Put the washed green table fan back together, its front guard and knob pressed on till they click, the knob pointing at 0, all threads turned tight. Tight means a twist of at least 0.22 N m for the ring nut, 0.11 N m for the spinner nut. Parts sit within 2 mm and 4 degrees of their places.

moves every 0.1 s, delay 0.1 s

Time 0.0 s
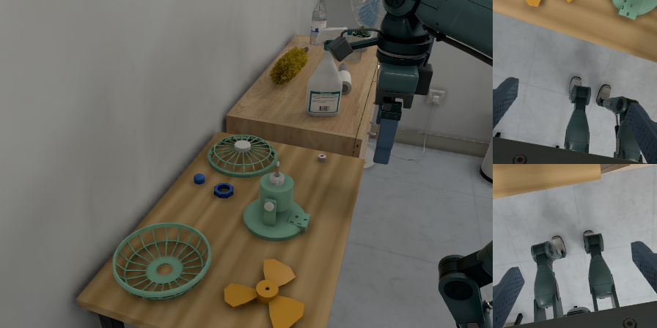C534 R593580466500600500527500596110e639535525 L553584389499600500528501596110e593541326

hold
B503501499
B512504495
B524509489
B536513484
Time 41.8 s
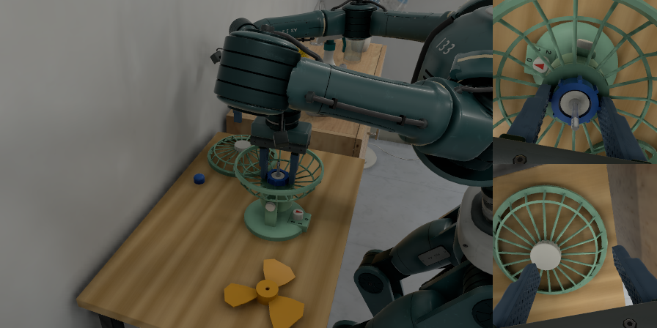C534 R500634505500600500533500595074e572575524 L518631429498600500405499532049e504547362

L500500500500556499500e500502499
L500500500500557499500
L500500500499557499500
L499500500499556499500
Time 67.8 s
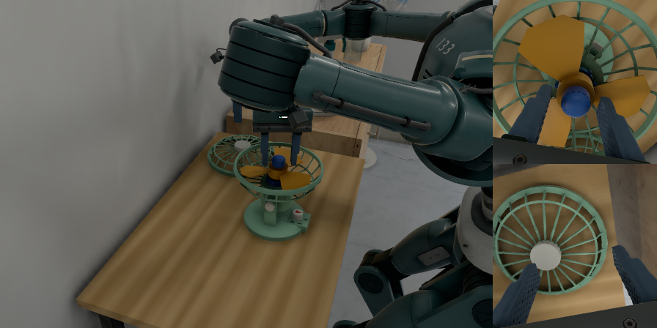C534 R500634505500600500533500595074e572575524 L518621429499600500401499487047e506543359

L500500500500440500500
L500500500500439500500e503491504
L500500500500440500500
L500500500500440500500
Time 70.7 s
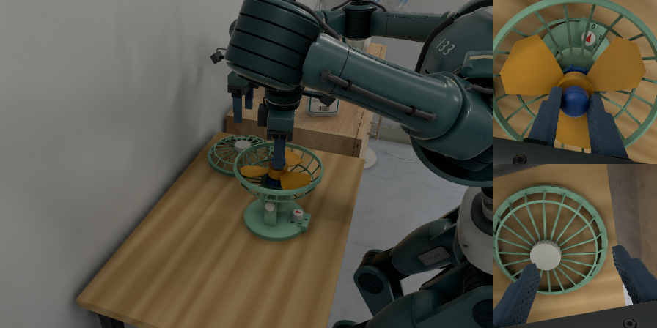C534 R500634505500600500533500595074e572575524 L518621429499600500476500403027e507538360

L500501500500560500500e498505499
L500501501500561500500
L500501501500560500500
L500501501500559500500
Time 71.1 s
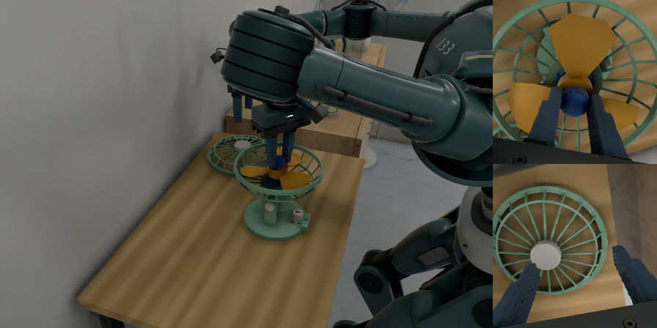C534 R500634505500600500533500595074e572575524 L518621429499600500414499448027e506541359

L501501501500560500500e498506499
L501501501500560500500
L501501501500560500500
L501501501500559499500e498506498
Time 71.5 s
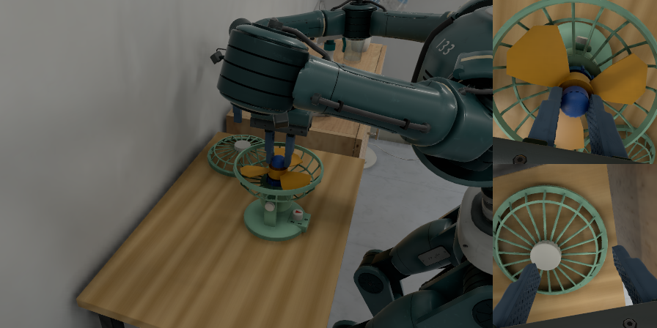C534 R500634504500600500533500595074e572575524 L518621429498600500410499543027e505544359

L501501501500560499500
L501501501500561499500e498506499
L502501501500560499500
L502501500500559499500e499504499
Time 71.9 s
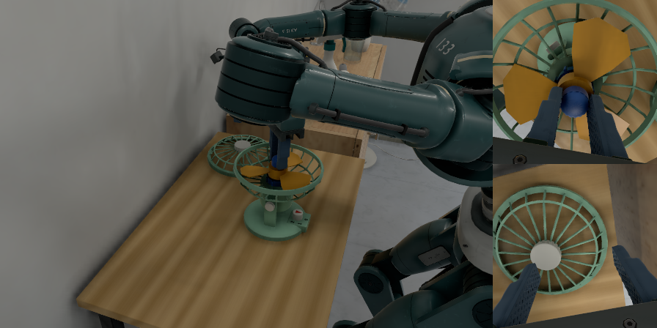C534 R500634504500600500533500595074e572575524 L517621429498600500477500597027e504547358

L502501500500560499500
L502501500500561499500
L502501500500560499500e499505500
L502501500500560499500
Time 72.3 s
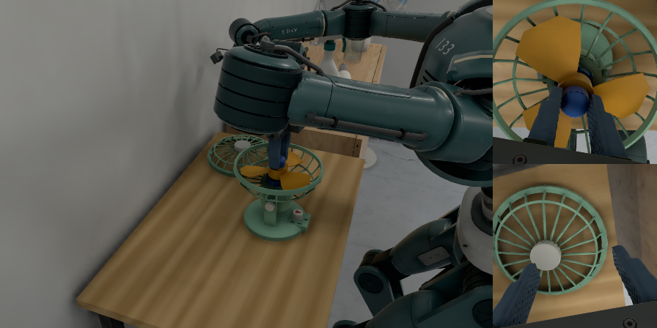C534 R500634505500600500533500595074e572575524 L517621429499600500561501579027e504550357

L502501500500560500500
L502501500500556500500e499503500
L501501500500535499500
L501501500499510499520
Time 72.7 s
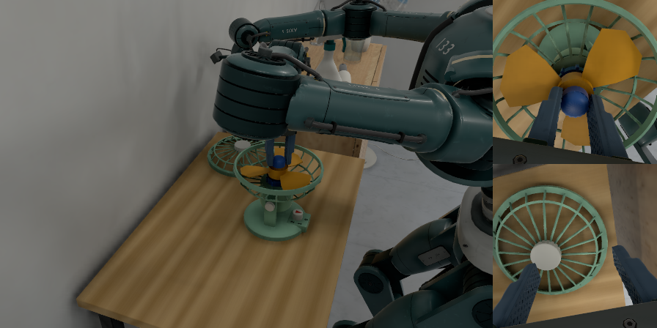C534 R500634505500600500533500595074e572575524 L518621429499600500600501509027e503551357

L501501499499478500500
L501501500500453500500
L500500500500442500500e501495500
L500500500500439500500
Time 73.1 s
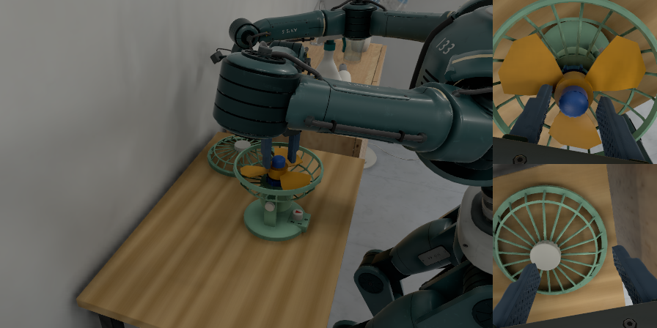C534 R500634505500600500533500595074e572575524 L518621429499600500593501538046e503551357

L500500500500440500500e502493502
L500500500500440500500
L500499500500440500500
L500500500500440500500
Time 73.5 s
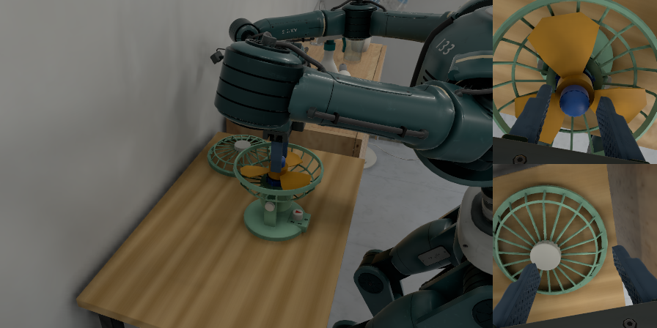C534 R500634505500600500533500595074e572575524 L518621429499600500517500598047e504548358

L500500500500440500500e502493501
L500500500500440500500
L500500500500439501500
L500500500500440501500e501494501
